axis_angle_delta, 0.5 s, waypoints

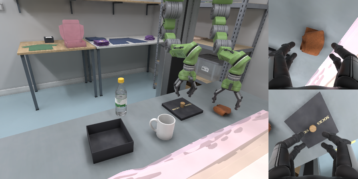R 483 -259 100, -1 0 -100, -31 -95 0, 48, tips 19 -32 146, 18 32 146, -18 31 147, -18 -31 147. L 590 -45 71, 0 0 -100, 78 62 0, 101, tips 18 58 147, 18 -59 147, -18 -58 147, -18 59 147. Base. Camera 1217 -775 538, -86 25 -45, 26 97 3

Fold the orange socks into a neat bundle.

right position: 0.0 0.0 0.0; gripper: 4.8; thumb: 0.0 0.0 0.0; index: 0.0 0.0 0.0; middle: 0.0 0.1 0.0; ring: 0.0 0.0 0.0
left position: -0.2 0.3 0.1; rotation: -0.01 0.04 -1.00 8.4; gripper: 10.2; thumb: 0.0 0.0 0.0; index: 0.0 0.0 0.0; middle: 0.0 0.0 0.0; ring: 0.0 0.0 0.0
